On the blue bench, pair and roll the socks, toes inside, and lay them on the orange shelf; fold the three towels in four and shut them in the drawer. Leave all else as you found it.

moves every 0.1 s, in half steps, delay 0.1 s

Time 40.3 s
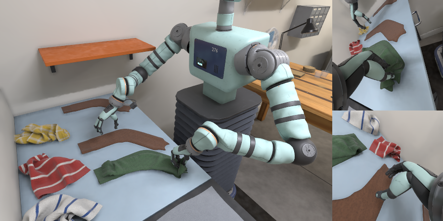C532 R441636422500600500418500443053t512506604i518572605m504572605e469610508 L518648385506600498594494465001t512471605i518458606m503457606e609608366

R503502500499500502500e556546476
Re555538475
R500502503500500500500
hold
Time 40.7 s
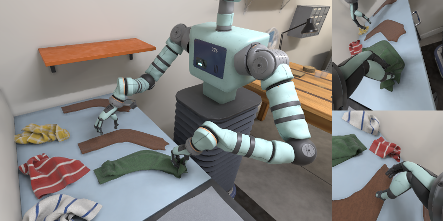C532 R442636422500600499418499443053t512506604i518572605m504572605e479617503 L519648385506600498594494465001t512471605i518458606m503457606e609608366

hold
hold
hold
L496498502495500489500
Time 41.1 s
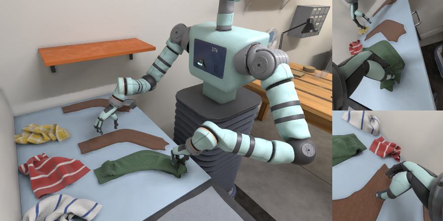C532 R441636422500600500418500443053t512506604i518572605m504572605e479617504 L518648385506600498594494465001t512471605i518458606m503457606e609608366

L492494504492500477500
L489492505490500473500
L489492505490500473500
L489494505491500474500
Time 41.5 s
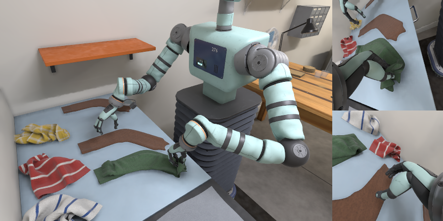C532 R441636422500600500418500443053t512506604i518572605m504572605e479617504 L517646386525596491590474466001t512471605i518458605m503457606e596605360

L489494505491500474500
L487498505488500472500
L483502507488500469500
L481502509487500466500
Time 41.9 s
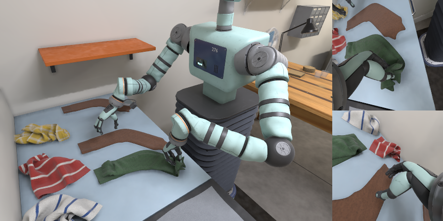C532 R441636422500600500418500443053t512506604i518572605m504572605e479617504 L514645387548586482581449470001t512471605i518458605m503457606e580601358

L481502509487500466500
L481504509487500466500
L483504507489500467500e424480514
L485506507490500473500
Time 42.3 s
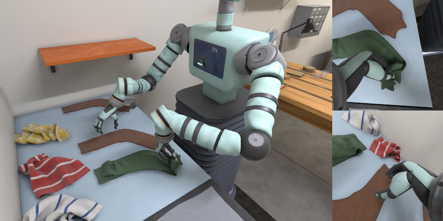C532 R441636422500600500418500443053t512506604i518572605m504572605e479617504 L510645388568569475565427476001t512471605i518458605m503457606e562596359

L488510506491500479500
L489512505493500483500
L489512505493500483500
L491512506494500481500
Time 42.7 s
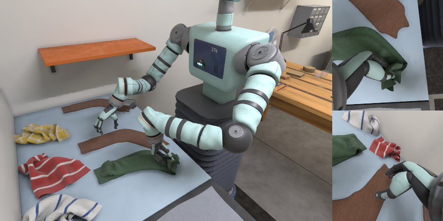C532 R441636422500600500418500443053t512506604i518572605m504572605e479617504 L508647388577558472554418480001t512471605i518458605m503457606e552594363

L491510506493500483500
L495506504495500489500
hold
L502502501
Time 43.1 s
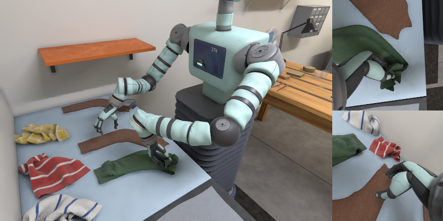C532 R441636422500600500418500443053t512506604i518572605m504572605e479617504 L507648389582549470546413483000t512471605i518459605m503458606e546592366

hold
hold
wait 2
L495502504
L488502506500500497500
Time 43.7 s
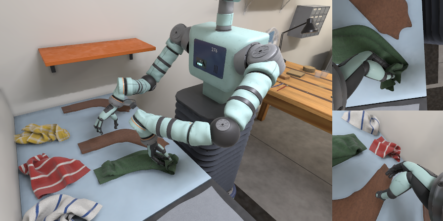C532 R441636422500600500418500443053t512506604i518572605m504572605e479617504 L507648389581550470547413483000t512471605i518459605m503458606e546592367

L485502507
L485502507498500499500
L485502507498500496500
L488502506i497521489
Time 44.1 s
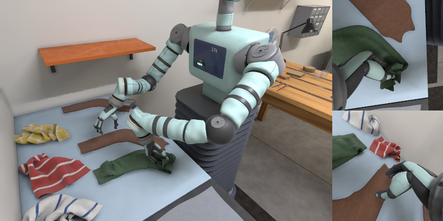C532 R441636422500600500418500443053t512506604i518572605m504572605e479617504 L503648390582548470545412484000t512471605i518459605m503458606e542592370

L492502504t504472488i498515493m501507496
L496500502t502485495i499505497m501501498
L499498502t501500499i500490501m501492500
Lt501495499i500496500m500497500
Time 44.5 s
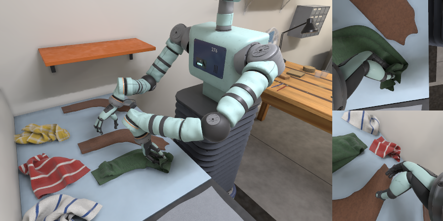C532 R441636422500600500418500443053t512506604i518572605m504572605e479617504 L502648391583547470544412484001t512471605i518457605m503457606e540591371

L502500501t501502499i500492499m500492500
L500498503t500500499i500496499m500494500
Lt500507499i500491498m500488499
L499500502t500508500i500493500m500486500
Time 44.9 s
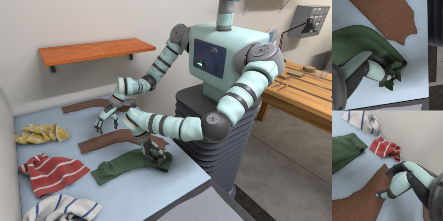C532 R441636422500600500418500443053t512506604i518572605m504572605e479617504 L501647391583547470544412484007t513471604i518449605m504451604e540591371

L489494505i500495501m500486500
L480492508m500487501
L474490509t500501500m500490501
L476488510500500500500
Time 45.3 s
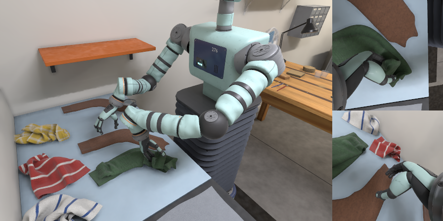C532 R441636422500600500418500443053t512506604i518572605m504572605e479617504 L498645392583547470544412484023t513478604i518443605m504440604e536589374

L485484507503502510500m500496501
L496482502508500520500m500500501e523506477
L502482501510500524500m500506501
L502480501508500523500m500507500
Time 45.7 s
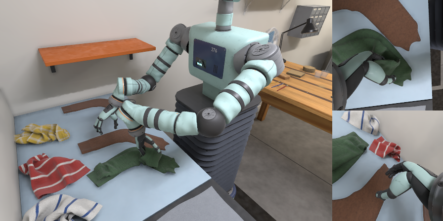C532 R441636422500600500418500443053t512506604i518572605m504572605e479617504 L495641394578556471553417480026t513478604i518443605m504436605e540589370

L500480500508500523500m500506500
L502484501510500524500t500502500i500498500m500501500
L508490499510500527500
L518494496511500530500t500504500i500497500m500498500
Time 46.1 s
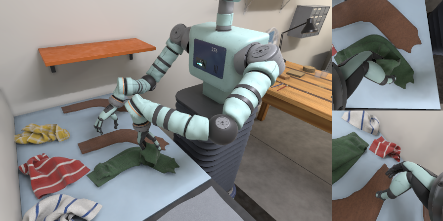C532 R441636422500600500418500443053t512506604i518572605m504572605e479617504 L495638394565572476567430475024t513479604i518442605m504442605e548592365

L522494493512500531500i500497500m500497500
L522494493512500531500t500503500
L520496492511500530500t500504500i500496500m500496500e570534491
L519498494511498530500t500502500i500498500m500498500
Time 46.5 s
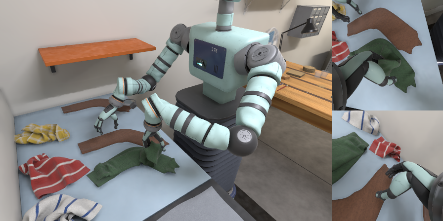C532 R441636422500600500418500443053t512506604i518572605m504572605e479617504 L498636392545587483582451469030t513482604i518439606m504439605e564599361

L521498495512500531500t500505500i500495500m500496500
L522498493512500531500t500502500i500498500m500498500
L522498493511500530500t500505501i500495500m500495500
L521498495512500531500t500502501i500498500m500498500
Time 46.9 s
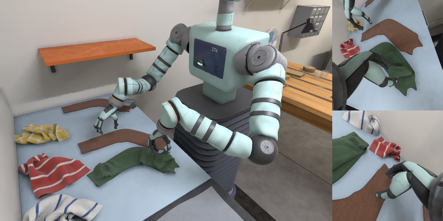C532 R441636422500600500418500443053t512506604i518572605m504572605e479617504 L502636391523597492591475466038t512486604i518435606m503435605e581605361

L522498493512500531500t500505500i500495500m500495500
L521498495509500529500
L512500496504500518500
hold
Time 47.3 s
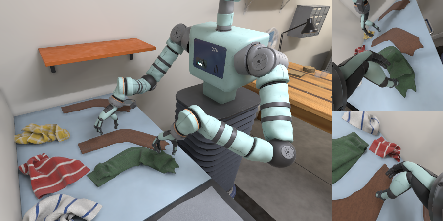C532 R442636422500600500418500443053t512506604i518572605m504572605e479617504 L505635390500600499594499465048t512491604i518430606m503430605e595610364

hold
L500502503
L503502502502500501500t501497500i500502500m500503500
L507510500502502501500t501495500m500501500e509508509
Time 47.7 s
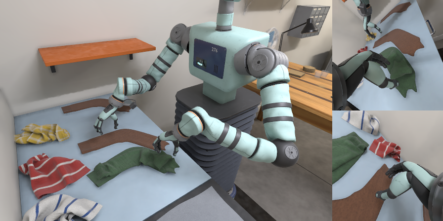C532 R441636422500600500418500443053t512506604i518572605m504572605e479617504 L505635390500600500594500465049t512491604i518430606m503430605e595610364

L510520497502504501500t501488499i500506499m500504499
L511524495500506503500t500496500i500504500m500505500
L513524495499506502500t500496500i500503500m500503500
L513524495499506502500t501488498i500509499m500506499
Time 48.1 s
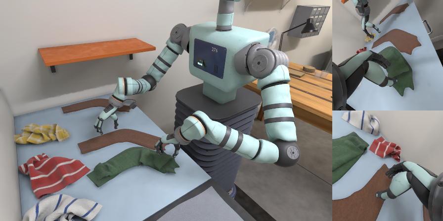C532 R441636422500600500418500443053t512506604i518572605m504572605e479617504 L507639389499600501592501462036t513484604i518435605m503434605e599612367

L512524496500506503500t500497500i500505500m500504500
L511522495500504503500t499498500i500505500m500505500
L511524495502504501500t499501501i500503501m500504501
L507522497t500501500i500501500m500501500
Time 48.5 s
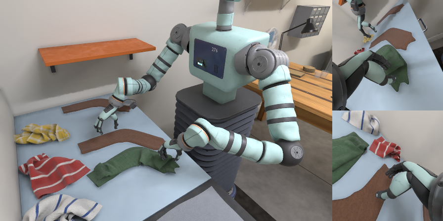C532 R441636422500600500418500443053t512506604i518572605m504572605e479617504 L510644387497600501591503458026t513479604i518441605m504440605e603612368

L503520502t501489498i500507498m500503499
L502520504t500499500i500503500m500501500
L502520501t501491498i500507498m500504499
L500520500t499505501i500497501m500501500
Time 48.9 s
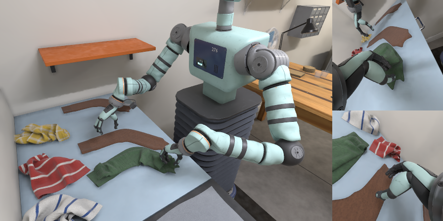C532 R441636422500600500418500443053t512506604i518572605m504572605e479617504 L510648387497600502590503457018t513474603i518446605m504442605e603614370

L500520500t499502501i500499501m500502500
L500512503t499502501i500499501m500500501
L500506503t500492498i500506498m500502499
L498506503t502481494i499513496m500507498
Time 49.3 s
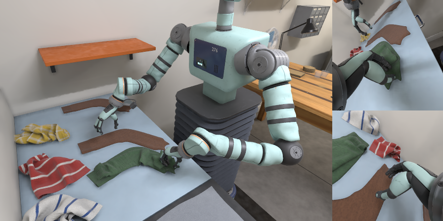C532 R442636422500600500418500443053t512506604i518572605m504572605e479617504 L510651387497600502590503457017t513475604i518446605m504444605e603614371

Lt503473488i499518493m500509496
L499504502t503479490m500508497
L499502502t503482491i499513494m500506498
L499502502t503482491i499514494
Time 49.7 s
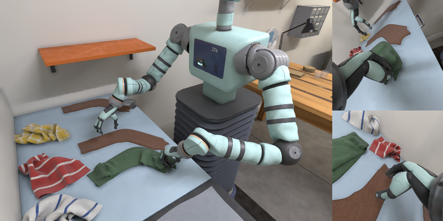C532 R441636422500600500418500443053t512506604i518572605m504572605e479617504 L509651388497600502590503457000t513464601i517453603m503451602e603615371

L498502503t503481491i500515494
Lt504481490m500504499
L499504502t503480490i500517493m501505499
Lm501505499
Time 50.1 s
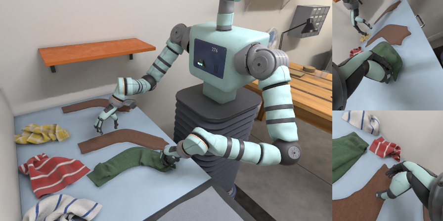C532 R441636422500600500418500443053t512506604i518572605m504572605e479617504 L509651388497600502590503457000t513461600i521454604m503453602e602615371

Lt503482491
Li496515493m500506498
hold
Lt504481490i497516492m500507497
Li497517492
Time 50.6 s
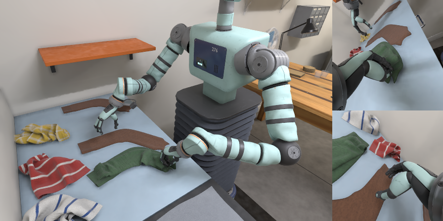C532 R441636422500600500418500443053t512506604i518572605m504572605e479617504 L509651388497600502590503457000t512460601i519455604m504454603e602615371

hold
L500502500
L500496503t505480489m500507497
L500488503i497517491e497500498
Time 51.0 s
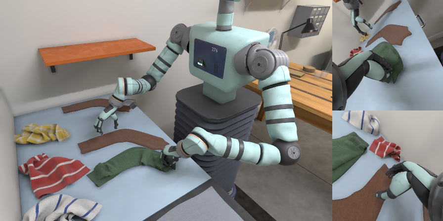C532 R441636422500600500418500443053t512506604i518572605m504572605e479617504 L508650388497600502590503458000t512461601i519456604m504454603e602615371

L499484502m500507497e495498497
L498484503498502499500e490494490
L494486505494500488500i498518491m501507497e471488482
L490488507491500479500t505479489e451486475
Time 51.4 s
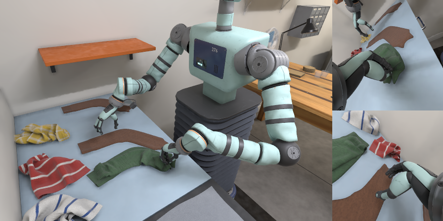C532 R442636422500600500418500443053t512506604i518572605m504572605e479617504 L508647388501600499590499457000t511460601i518455605m503455604e599613369

L487488508489500477500i498518491e444482475
L488488506489500477500i499519490m500508496e443480477
L488488506489500477500t505479488
L490490507489500480500
